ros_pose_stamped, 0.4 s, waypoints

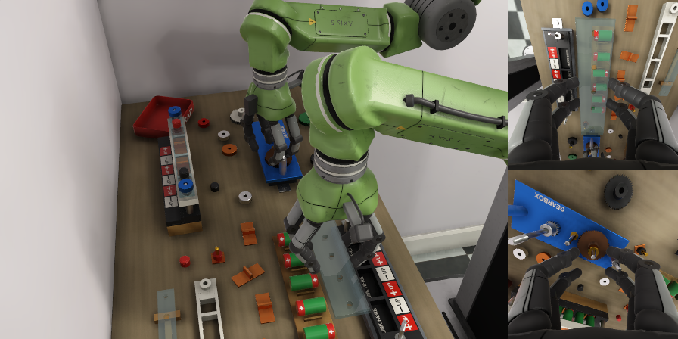R 442 -165 69, 0 0 -100, -47 88 0, 39, tips 18 -27 147, 18 27 147, -18 27 147, -18 -27 146. L 426 166 150, -1 0 -100, 100 0 -1, 38, tips 18 27 146, 18 -27 146, -18 -27 146, -18 27 146. Base. Camera 587 585 683, -11 -74 -66, -98 17 -3
right_pose: {position: {x: 0.4423, y: -0.1648, z: 0.0688}, orientation: {x: 0.242, y: -0.970, z: 0.001, w: 0.001}}
right_gripper: {position: 0.0385}
right_thumb: {thumb_x: 0.0180, thumb_y: -0.0272, thumb_z: 0.1468}
right_index: {index_x: 0.0184, index_y: 0.0273, index_z: 0.1467}
right_middle: {middle_x: -0.0184, middle_y: 0.0270, middle_z: 0.1469}
right_ring: {ring_x: -0.0184, ring_y: -0.0270, ring_z: 0.1463}
left_pose: {position: {x: 0.4259, y: 0.1665, z: 0.1501}, orientation: {x: -0.708, y: -0.706, z: 0.004, w: 0.000}}
left_gripper: {position: 0.0384}
left_thumb: {thumb_x: 0.0184, thumb_y: 0.0274, thumb_z: 0.1464}
left_index: {index_x: 0.0184, index_y: -0.0270, index_z: 0.1463}
left_middle: {middle_x: -0.0184, middle_y: -0.0270, middle_z: 0.1462}
left_ring: {ring_x: -0.0184, ring_y: 0.0275, ring_z: 0.1463}
base: {forward: 0.0000, left: 0.0000, turn_left: 0.000}

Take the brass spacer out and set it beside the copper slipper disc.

right_pose: {position: {x: 0.4417, y: -0.1649, z: 0.0690}, orientation: {x: 0.242, y: -0.970, z: 0.001, w: 0.000}}
right_gripper: {position: 0.0295}
right_thumb: {thumb_x: 0.0181, thumb_y: -0.0222, thumb_z: 0.1468}
right_index: {index_x: 0.0184, index_y: 0.0223, index_z: 0.1467}
right_middle: {middle_x: -0.0184, middle_y: 0.0210, middle_z: 0.1469}
right_ring: {ring_x: -0.0184, ring_y: -0.0229, ring_z: 0.1463}
left_pose: {position: {x: 0.4257, y: 0.1665, z: 0.1504}, orientation: {x: -0.708, y: -0.706, z: 0.004, w: 0.000}}
left_gripper: {position: 0.0240}
left_thumb: {thumb_x: 0.0184, thumb_y: 0.0127, thumb_z: 0.1420}
left_index: {index_x: 0.0184, index_y: -0.0072, index_z: 0.1400}
left_middle: {middle_x: -0.0184, middle_y: -0.0071, middle_z: 0.1400}
left_ring: {ring_x: -0.0184, ring_y: 0.0068, ring_z: 0.1400}
base: {forward: 0.0000, left: -0.0001, turn_left: 0.000}
